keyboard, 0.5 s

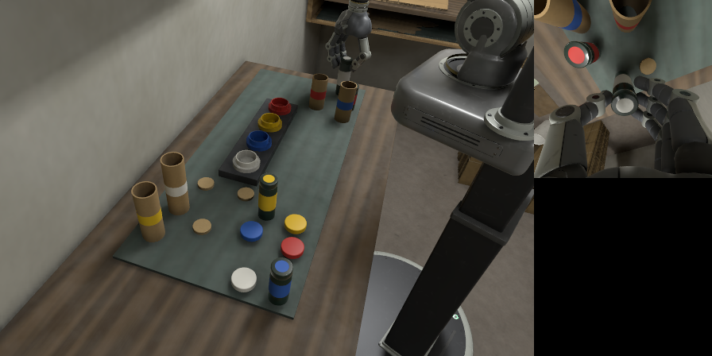R 302 590 1259, 0 100 0, -70 0 72, 37, tips 0 -29 175, 30 26 177, 0 31 178, -30 26 177. Base. Camera 720, 3 67 74, 100 -5 0

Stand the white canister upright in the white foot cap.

> a13 r80 s35 x15
